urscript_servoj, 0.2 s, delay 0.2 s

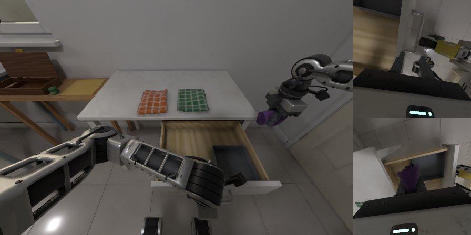R joints 103 66 -108 96 -86 83 -61, 446 -365 253, 0 0 -100, -100 0 0, 17. L joints 58 1 -95 119 49 -94 24, 213 -88 146, 11 -16 -98, -99 0 -11, 40. Torso joints 374. Base. Head 0 45. Camera 121 0 592, 71 0 -71, 0 -100 0
servoj([1.7968, 1.1531, -1.8899, 1.6795, -1.4943, 1.4482, -1.0654]) # right
rq_move(216) # right
servoj([1.0097, 0.0222, -1.6644, 2.0735, 0.8538, -1.6487, 0.4236]) # left
rq_move(163) # left
set_torso([0.374])
set_base([0.000, 0.000, 0.0000])
set_head([0.0007, 0.7833])

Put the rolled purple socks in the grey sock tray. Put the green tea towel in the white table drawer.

servoj([1.7977, 1.1529, -1.8896, 1.6794, -1.4939, 1.4499, -1.0629]) # right
rq_move(226) # right
servoj([1.1414, 0.2317, -1.5401, 2.1948, 1.0232, -1.6950, 0.3194]) # left
rq_move(159) # left
set_base([0.000, 0.000, -0.0001])
set_head([0.0021, 0.7813])
